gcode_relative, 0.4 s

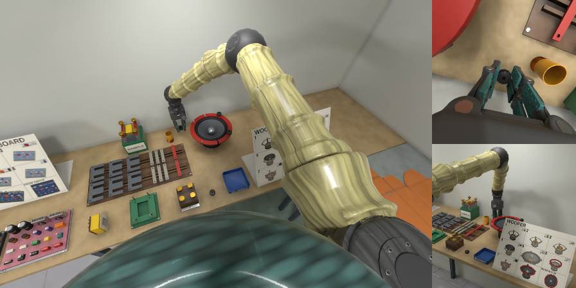R 894 -72 56, 0 0 -100, -3 100 0, 25. Base. Head -19 52. Camera 122 -26 846, 58 -20 -79, -33 -94 0

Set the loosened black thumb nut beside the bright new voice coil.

G91 G1 X-0.3 Y0.0 Z-27.8 A0.0 B0.0 C0.0 S17.2
